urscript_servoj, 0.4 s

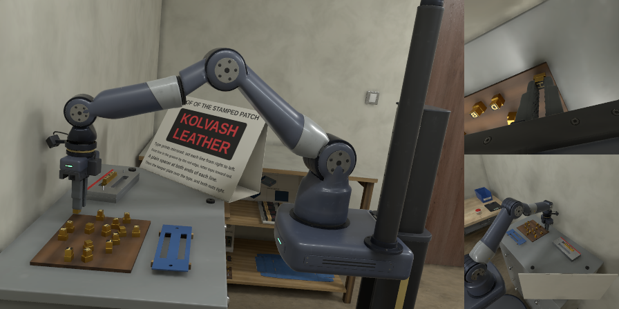R joints -11 61 45 0 73 17, 683 115 995, 1 0 -100, -12 -99 0, 11. Torso joints 587. Base. Camera 377 1059 1379, -5 -97 -23, -99 2 11
servoj([-0.1845, 1.0670, 0.7799, -0.0005, 1.2778, 0.3028])
rq_move(230)
set_torso([0.587])
set_base([0.000, 0.000, 0.0000])

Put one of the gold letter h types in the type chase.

servoj([-0.1449, 1.0206, 0.7732, -0.0023, 1.3325, 0.4609])
rq_move(239)
set_base([0.000, 0.000, -0.0002])
